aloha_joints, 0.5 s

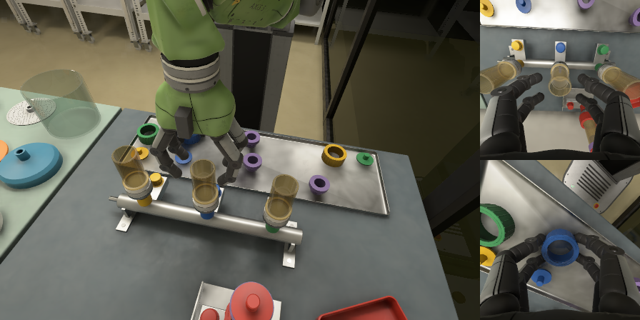R joints -19 -32 46 86 138 123 31, 357 -103 27, 0 0 -100, -58 81 0, 44, tips 19 -30 147, 18 31 147, -18 31 147, -18 -30 148. L joints -19 31 38 42 124 142 54, 608 16 210, 1 0 -100, -1 100 0, 55, tips 19 35 147, 18 -36 147, -18 -35 147, -18 36 146. Torso joints 838. Base. Camera 846 106 518, -64 -9 -76, -18 98 4
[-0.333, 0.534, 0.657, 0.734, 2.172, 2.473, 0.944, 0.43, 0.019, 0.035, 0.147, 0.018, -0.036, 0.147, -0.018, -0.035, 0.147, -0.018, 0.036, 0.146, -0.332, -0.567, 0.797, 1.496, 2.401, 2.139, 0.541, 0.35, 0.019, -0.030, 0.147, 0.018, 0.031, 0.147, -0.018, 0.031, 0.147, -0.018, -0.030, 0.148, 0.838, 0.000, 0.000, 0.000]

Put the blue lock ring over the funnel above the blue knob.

[-0.276, 0.273, 0.976, 0.760, 2.017, 2.666, 0.729, 0.47, 0.018, 0.038, 0.146, 0.018, -0.038, 0.146, -0.018, -0.038, 0.147, -0.018, 0.038, 0.146, -0.334, -0.591, 0.887, 1.498, 2.334, 2.248, 0.414, 0.21, 0.019, -0.017, 0.143, 0.018, 0.012, 0.142, -0.018, 0.012, 0.142, -0.018, -0.011, 0.141, 0.838, 0.000, 0.000, 0.000]
